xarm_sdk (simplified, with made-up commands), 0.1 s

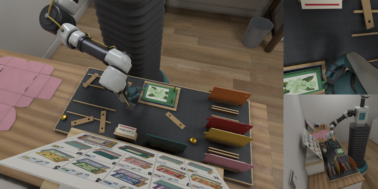R 338 -412 68, 19 82 -53, -38 -44 -82, 13, tips 15 33 124, 24 61 125, 6 61 126, -10 41 64, -22 40 58. Base. Camera 621 -738 725, -34 41 -85, 80 60 -3
arm.set_servo_cartesian([338.3, -411.8, 67.7, -123.1, 13.0, -21.6])
arm.set_gripper_position(116)
arm.move_thumb(15.0, 32.6, 124.3)
arm.move_index(23.8, 60.5, 125.2)
arm.move_middle(6.3, 60.7, 125.5)
arm.move_ring(-9.7, 41.0, 64.4)
arm.move_little(-21.9, 39.6, 58.4)
base.move(0.0, 0.0, 0.0)

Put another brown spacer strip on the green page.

arm.set_servo_cartesian([331.4, -418.2, 84.1, -123.3, 13.1, -21.6])
arm.set_gripper_position(115)
arm.move_thumb(14.6, 32.5, 124.3)
arm.move_index(23.7, 60.3, 125.4)
arm.move_ring(-9.7, 40.0, 65.4)
arm.move_little(-21.7, 39.6, 58.5)
